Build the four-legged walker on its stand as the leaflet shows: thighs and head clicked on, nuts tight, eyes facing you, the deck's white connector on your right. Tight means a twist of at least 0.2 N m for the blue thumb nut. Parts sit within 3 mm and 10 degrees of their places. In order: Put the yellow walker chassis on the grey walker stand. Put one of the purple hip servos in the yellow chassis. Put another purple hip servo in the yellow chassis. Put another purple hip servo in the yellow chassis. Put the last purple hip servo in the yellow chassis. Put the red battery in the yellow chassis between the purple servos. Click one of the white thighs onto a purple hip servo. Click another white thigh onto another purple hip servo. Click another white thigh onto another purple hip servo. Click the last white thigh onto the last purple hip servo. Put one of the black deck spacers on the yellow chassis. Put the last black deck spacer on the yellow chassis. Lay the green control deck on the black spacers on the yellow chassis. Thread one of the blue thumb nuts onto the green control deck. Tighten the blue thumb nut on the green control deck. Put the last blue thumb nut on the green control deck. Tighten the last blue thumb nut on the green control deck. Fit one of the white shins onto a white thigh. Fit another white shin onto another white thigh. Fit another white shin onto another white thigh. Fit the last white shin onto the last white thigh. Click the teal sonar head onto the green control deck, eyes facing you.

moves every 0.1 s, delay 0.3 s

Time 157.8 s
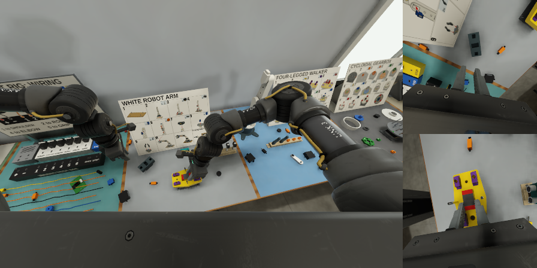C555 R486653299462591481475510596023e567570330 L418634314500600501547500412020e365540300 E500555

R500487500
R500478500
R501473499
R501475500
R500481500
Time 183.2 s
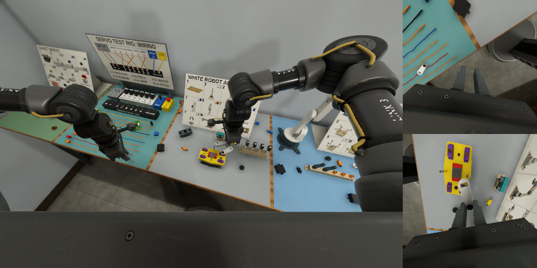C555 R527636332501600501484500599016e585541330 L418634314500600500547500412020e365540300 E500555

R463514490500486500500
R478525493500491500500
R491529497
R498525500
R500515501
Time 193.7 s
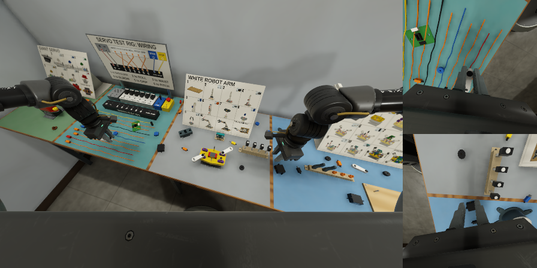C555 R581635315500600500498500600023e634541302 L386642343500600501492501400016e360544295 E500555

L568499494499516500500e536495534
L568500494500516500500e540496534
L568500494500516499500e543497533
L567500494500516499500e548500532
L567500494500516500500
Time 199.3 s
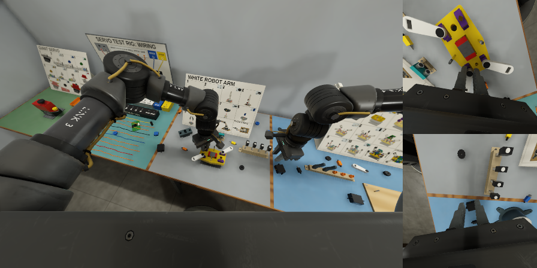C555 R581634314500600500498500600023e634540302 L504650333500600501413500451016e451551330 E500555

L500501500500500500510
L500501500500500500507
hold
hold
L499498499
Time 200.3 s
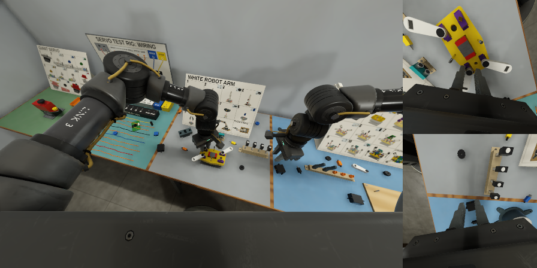C555 R581634314500600500498500600023e634540302 L504649333500600500413500451023e451551330 E500555

hold
hold
hold
B500500498
L500500500 B498500490
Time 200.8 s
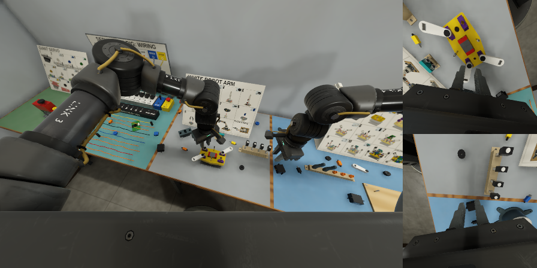C555 R581634315500600500498500600023e634540302 L504641333500600501413500451023e450544330 E500555

B497500479
B495500467
R502500498 L502499499 B493500457
B491500447
B491501439
B490501431
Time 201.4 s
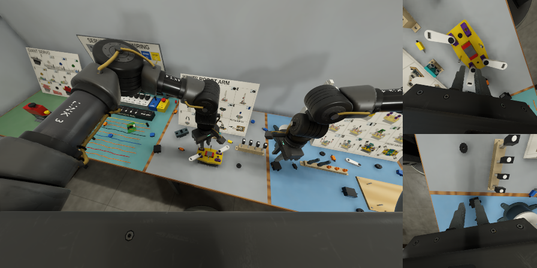C555 R581634314500600500498500600023e635540302 L504641333500600500413500451023e450544330 E500555

R501500499 L501500499 B488501426
B487501420
B487501417
B487501415
B486501416
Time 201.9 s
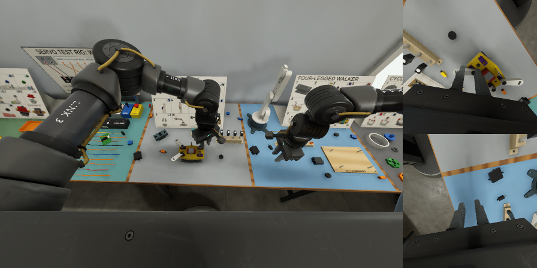C555 R581635314500600500498500600023e635541301 L504641333500600500413500451023e450544330 E500555

B487501418
R499499499 B487501420
B488501425
B489501432
B491501440
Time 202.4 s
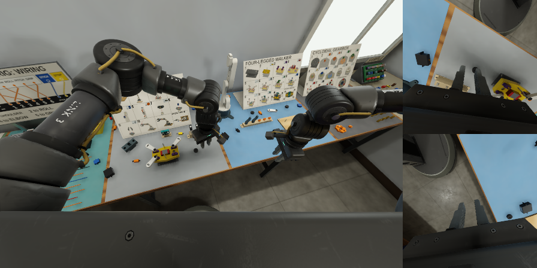C555 R581635314500600500498500600023e634541301 L504641333500600500413500451023e450545330 E500555

R498500501 B492501448
B493500459
L498500501 B494500469
R499499501 B497500480
hold
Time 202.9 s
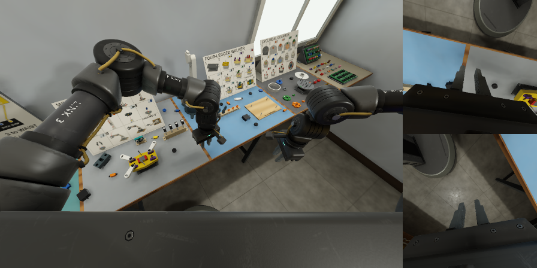C555 R581634314500600500498500600023e634541301 L504641333500600501413500451023e450545331 E500555

R498500502 B502500504
B506500517
B512501531
L498500501e500495500 B518501544
R498500503 L497501502e499497500 B522501554
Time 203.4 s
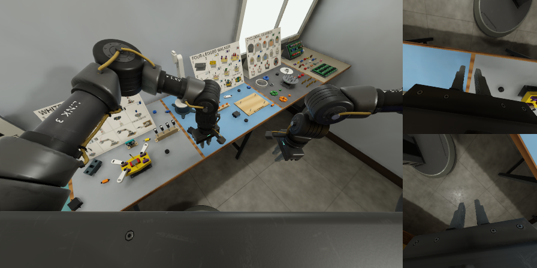C555 R581634315500600500498500600023e634541302 L504641333500600501413500451023e450545331 E500555

Le500497500 B526502563
L498501500 B529502571
R498499500500499500500 B531502575
B532502577
B533503580
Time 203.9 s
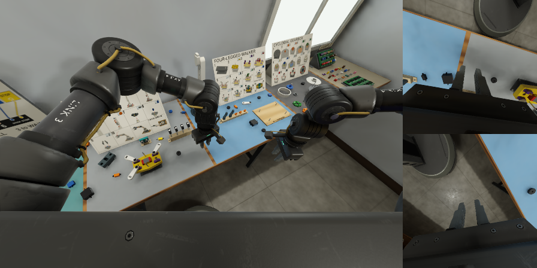C555 R581635315500600500498500600023e634541302 L504641333500600501413500451023e450544330 E500555

B533503579
B531502574
B529502567
B525502560
B521502552
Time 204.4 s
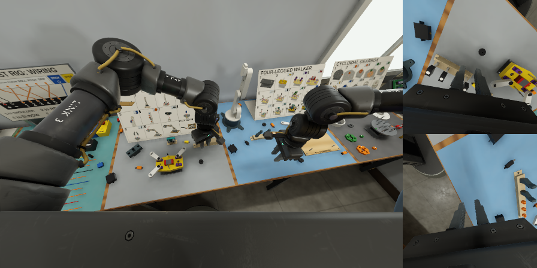C555 R581635315500600500497500600023e634541302 L504642333500600500413500451023e450544330 E500555

B516501539
B512501527
R502499498 B506501514
R503500497500501500500 L502499498
R502500497 L502499498
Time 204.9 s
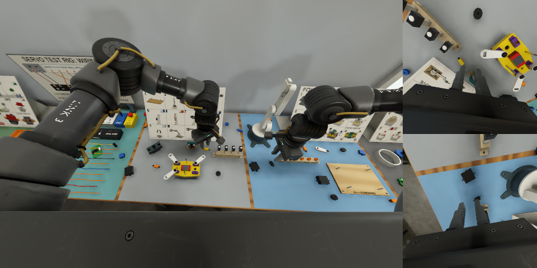C555 R581635314500600500497500600023e634541302 L504642333500600500413500451023e450544330 E500555

hold
hold
hold
hold
hold
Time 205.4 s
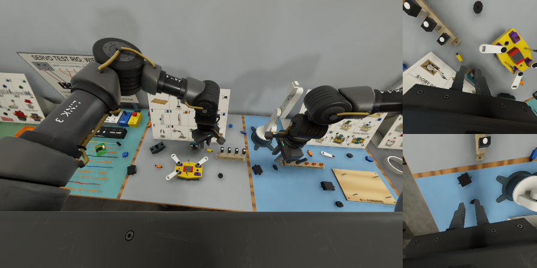C555 R581635315500600500498500600023e634541302 L504642333500600501413500451023e450544331 E500555

hold
R506500500500506500503 L490499497500499500500 B500500500
R513501502500514500500 L478498495500497500500
R524502504500525500500 L461497493500495500500
R532503505500534500500 L449496489500494500500
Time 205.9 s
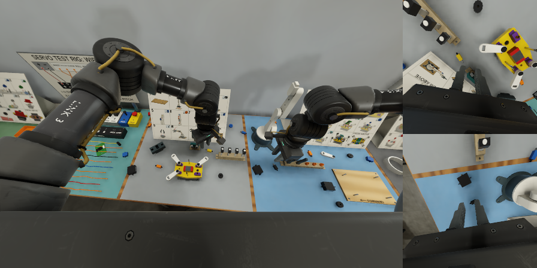C555 R581635314500600500498500600023e634541302 L504642333500600501413500451023e450544330 E500555

R539503506500541500500 L440495486500493500500
R543503507500545500500 L435495485500492500500e438492496
R544503507501546499500e518503470 L433495485499492500500e435490492
R545504507500547499500e517501472 L432495485499492500500
R544503507500547499500 L432494485499492500500
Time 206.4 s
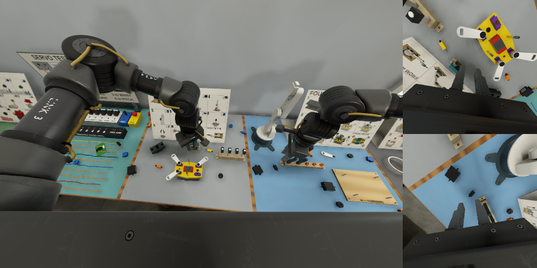C555 R593636316500600499542501591026e643543292 L485640329500600501417500444023e431543331 E500555

R545504507500547500500 L432495485500492500500
R544504507501546499500 L433495485500492501500
R545504507501546499500 L433494485499492501500
R544503508500546499500 L437494486499493500500
R545503507500546500500 L441496487500493500500e444497457
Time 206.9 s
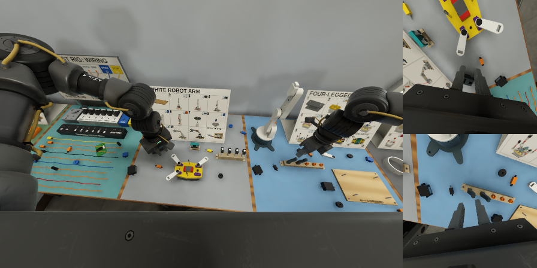C555 R615638320500600499594501533026e651545278 L452638321501600501426501433023e399540324 E500555

R544504507500546500500e504501491 L454497490500495500500
R545504507501546499500 L468498493500496501500
R545504509500546499500 L485498497
R546505508500546499500
R545505508500547499500
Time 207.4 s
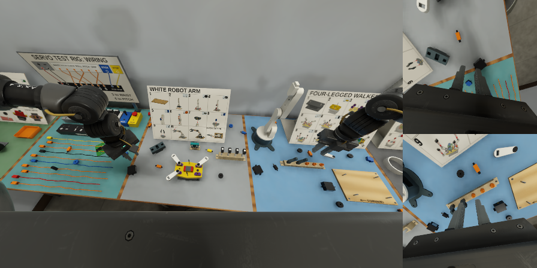C555 R638640324499600499590500456026e654547271 L423635315501600501434501425023e370538305 E500555

R544504507500546499500 L500500500
R544503508500546500500
R544505507500546500500
R541512507500543499500
R537521506500538499500
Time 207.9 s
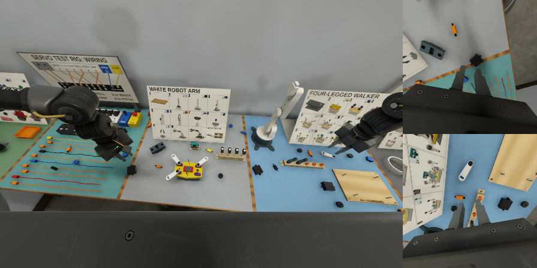C555 R659642328500600500531500405026e653549272 L418635314500600501436500423023e366538301 E500555

R527530505500528499500
R517535503500517499500
R507532502500508499500
R503526500e492515510
R501514500
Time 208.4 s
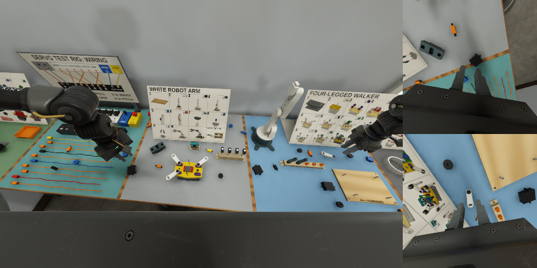C555 R678650331499600500464499407026e648557283 L418635314500600501436500423023e366538301 E500555

hold
R500500500
hold
hold
R500500500
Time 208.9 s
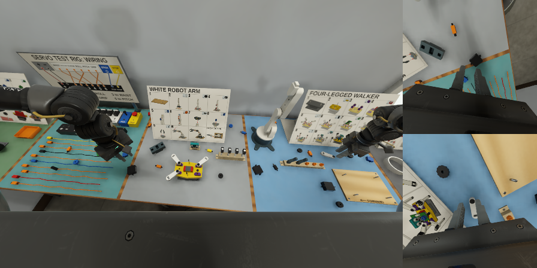C555 R680660331500600500457499409026e644563288 L418635314500600501436500423023e366538301 E500555

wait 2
R497503498
R494507497
R495512498
R498515499
R500516500
R500515500
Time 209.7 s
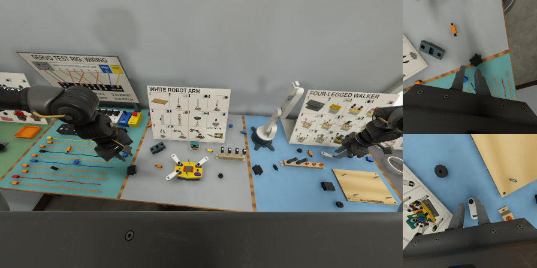C555 R679661330500600500458500409026e645564287 L418635314500600500436500423023e366538301 E500555

R500509500
hold
hold
R500500500501500500474
R500500500
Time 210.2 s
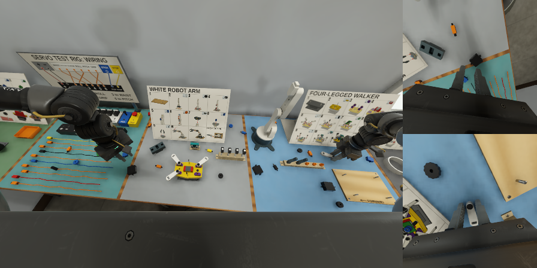C555 R679668330500600499458499409026e642569289 L418635314500600500436500423023e366538301 E500555

hold
hold
hold
hold
R500491500
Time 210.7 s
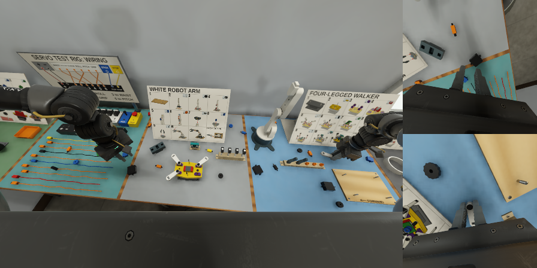C555 R679668330500600500458500409016e643568288 L418635314500600501436500423023e366538301 E500555

R499480500
R499463500
R496452499499499500500
R487444498499495500500
R475445496499490500500
R460454494500483500500
R448468492500478501500
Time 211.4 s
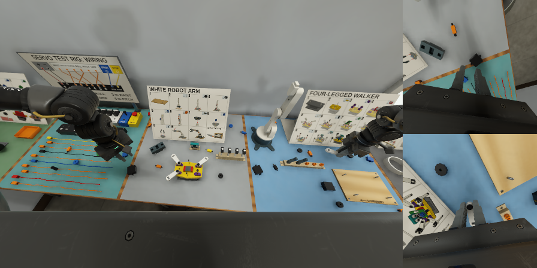C555 R678656330500600501458501409016e647560284 L418635314500600500436500423023e366538301 E500555

R439483491499474501500
R436493490499473501500e504494490 Le500499500
R433499491499472501500e501496498
R433500490499472501500e500497504
R433501490499472501500e497499511
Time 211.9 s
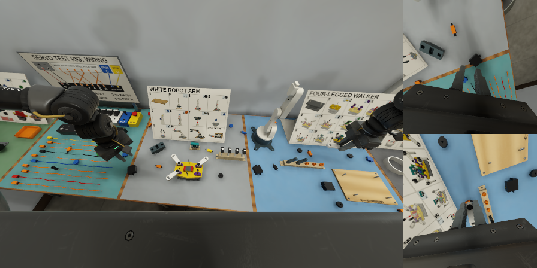C555 R659637328501600500486501401016e654549270 L418635314500600501436500423023e366538302 E500555

R433501489500472501500e493499516
R433501490500472501500e489499523
R433501490499472501500e486494531
R433501490499472501500e481490538
R433500490499472501500
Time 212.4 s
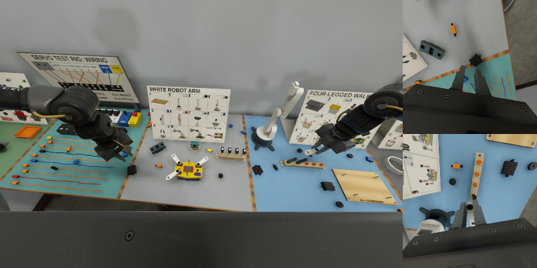C555 R627636323501600500532500405016e653548273 L418635314500600501436500423023e366538302 E500555

R433500489499472500500
R433500489499472500500
R434500490500472501500e456492552
R435501490500472501500e447488553
R435500490500472501500
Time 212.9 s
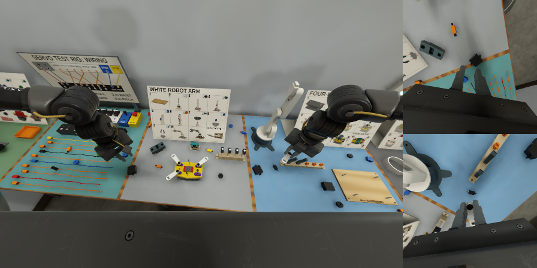C555 R595637318501600500572499431016e643545291 L418635314500600501436500423023e366538301 E500555

R434499490499473500500
R435500490499473500500
R435500490500472501500
R435500490500472501500e429500530
R435499490500473501500e424499523
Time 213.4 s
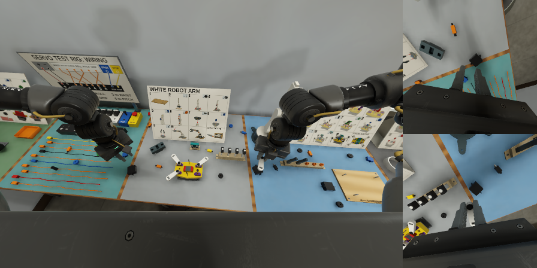C555 R563636313500600500596500471016e617542316 L418635314500600501436500423023e367538301 E500555

R434499490500473500500e421490518
R435500491500473500500e422488510
R435500491500472500500e425491504
R437500490500473501500e434499499
R442500491500475501500e443502496
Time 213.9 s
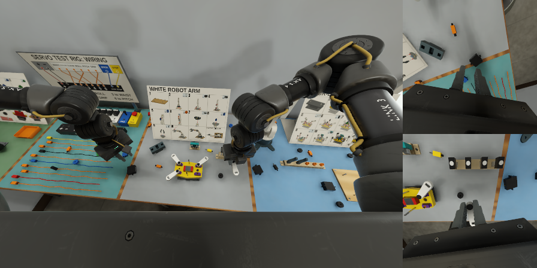C555 R530636308500600500598500518016e580541331 L418635314500600500436500423023e366538301 E500555

R450504492500479501500e450504493
R464515494500485501500
R478525497500491500500
R491529499e491531500
R498525500500499501500
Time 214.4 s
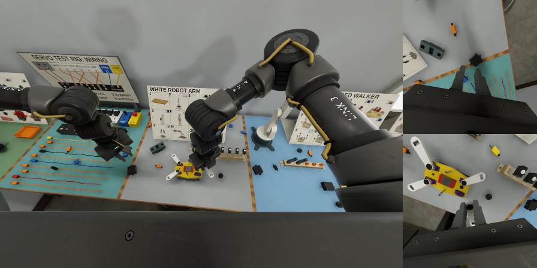C555 R499637303500600500580500560016e544541329 L418635314500600501436500423023e367538301 E500555

R501515500500500501500
hold
hold
hold
hold
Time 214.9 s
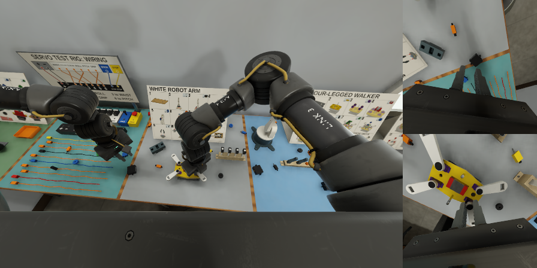C555 R495648302500600499576501565016e542551329 L418635314500600500436500423023e366537301 E500555

R501500500
hold
hold
hold
R501502498
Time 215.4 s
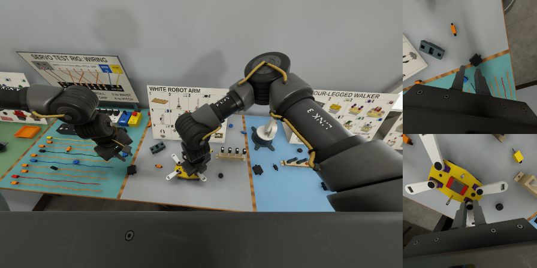C555 R495648303500600499576500565016e542551329 L418635314500600500436500423023e366537301 E500555

R501504496500501500500
R501505497
R501506498
R501507499
R500508500
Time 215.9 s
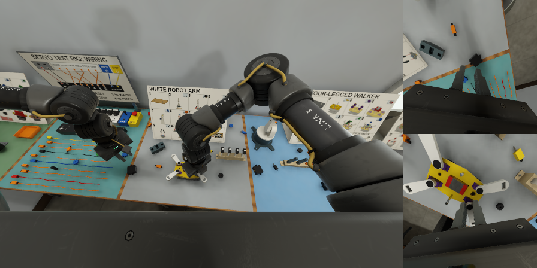C555 R495649302500600500577500564016e542551329 L418635314500600500436500423023e366537301 E500555

R500506500
hold
hold
hold
R500507500
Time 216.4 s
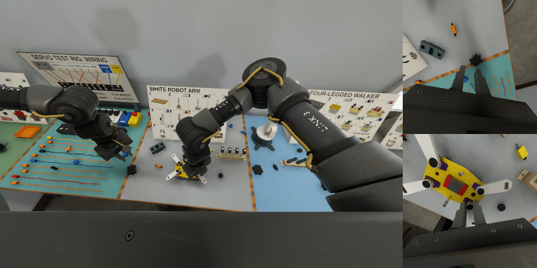C555 R496651302500600500577500564016e541554329 L418635314500600501436500423023e366538301 E500555

R500511500
R500512500
hold
hold
hold
hold
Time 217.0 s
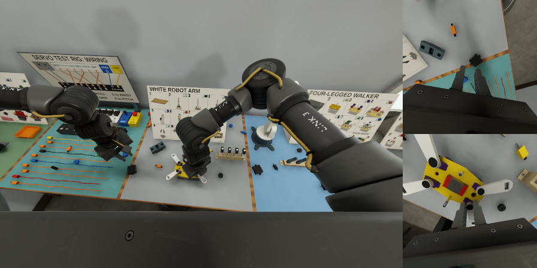C554 R495652302500600500577500564016e541554330 L418635314500600501436500423023e366538302 E500555

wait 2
R500507500
R500504501
R500500501
R500497500
R500496500
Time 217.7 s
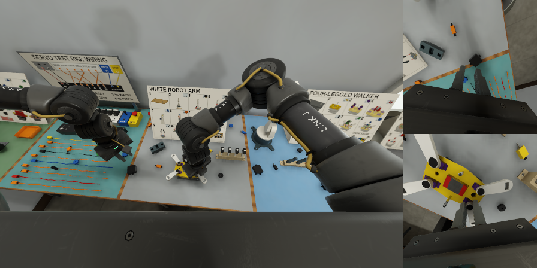C555 R496652302501600499577500564016e541554329 L418635314500600501436500423023e366538302 E500555

hold
hold
hold
hold
R500502500
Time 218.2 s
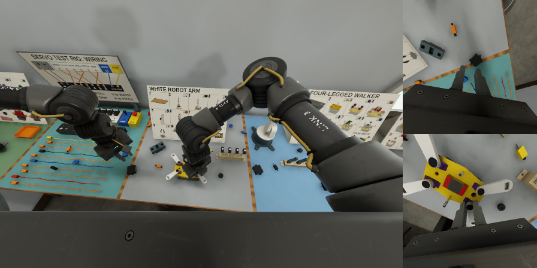C555 R496651301500600499577500564016e541553329 L418634314500600501436500423023e366537301 E500555

R500504500
hold
R500501500500500500510
R500501500500500500507
hold
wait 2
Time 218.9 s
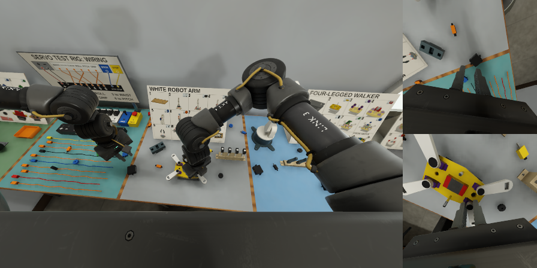C555 R496652302501600499577500564016e541554329 L418635314500600501436500423023e366537301 E500555

hold
R500499500
R500491500
R500481500
R500474500
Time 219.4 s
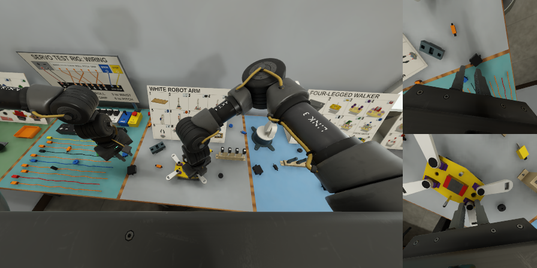C555 R496652302501600499577500564023e541554329 L418635314500600501436500423023e366537301 E500555

R500475499
R500483499
hold
R501499500500500500500
hold
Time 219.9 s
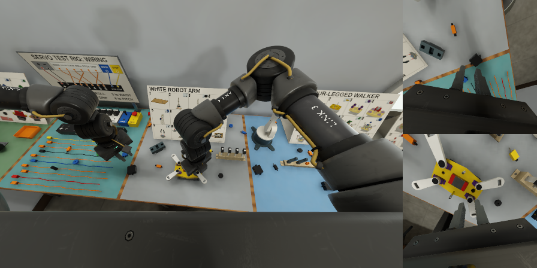C555 R495642301500600499577500564023e542547329 L418635314500600501436500423023e366537301 E500555

hold
R508500500500502500500 L496501504500494500500
R518499501500505500500 L491502508500487500500
R533498502500509500500 L485504515500477500500
R545497504500513500500 L481505520500470500500
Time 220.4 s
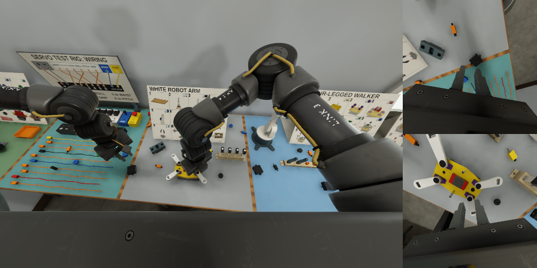C555 R496641301500600499577500564023e542546329 L418635314500600500436500423023e366537301 E500555

R555497504500516500500e551493505 L476506524500462500500
R560497504500517500500e560493503 L473506526500458500500
R563496504500518500500 L470507527500456500500
R563496504500518500500 L470507527500456500500
R563496504500518500500 L471507527500457500500
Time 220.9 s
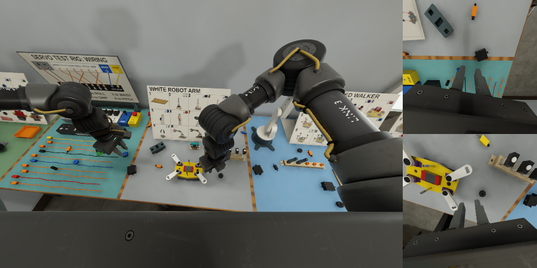C555 R515640303500600500588500548023e558545332 L409637323500600500478500402023e363540297 E500555

R563496504500518499500 L472507528500456500500e501504501
R564496504500518499500 L471507528500456500500
R563496504500518500500e572492468 L472507528500457501500
R563496504500518500500e575493460 L471511526500458501500
R562497504500518500500e568496454 L475516524500461501500
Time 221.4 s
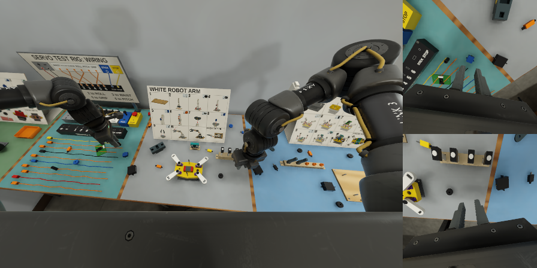C555 R546638305500600500598500519023e593543328 L395641336501600499551499414023e360543295 E500555

R562497504500518499500 L480525518501470500500
R561495505500517499500 L487529513501481500500
R558496504500516500500 L493529506501490500500
R553497503500515500500 L497523503
R541498502500512500500 L500513500
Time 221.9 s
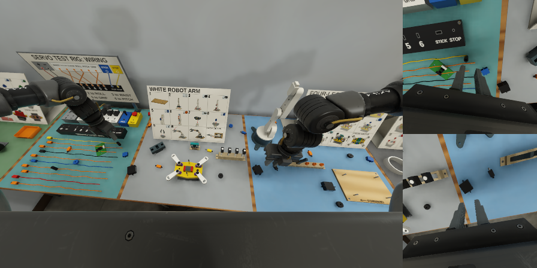C555 R577637307500600500599500488023e628540308 L383649347501600499592499461023e363548298 E500555

R528498502500508499500 L500506500500500501500
R514499502500504499500
hold
hold
hold
